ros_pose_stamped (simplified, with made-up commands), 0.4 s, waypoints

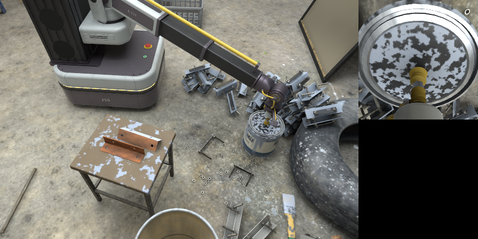R 839 -403 170, 0 0 -100, -98 -18 0, 0. Camera 516 -1194 1091, -7 64 -76, 100 10 -1
pose: {position: {x: 0.8393, y: -0.4029, z: 0.1705}, orientation: {x: 0.769, y: -0.639, z: 0.002, w: 0.000}}
gripper: {position: 0.0000}

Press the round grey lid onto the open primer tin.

pose: {position: {x: 0.8393, y: -0.4029, z: 0.1505}, orientation: {x: 0.769, y: -0.639, z: 0.001, w: 0.000}}
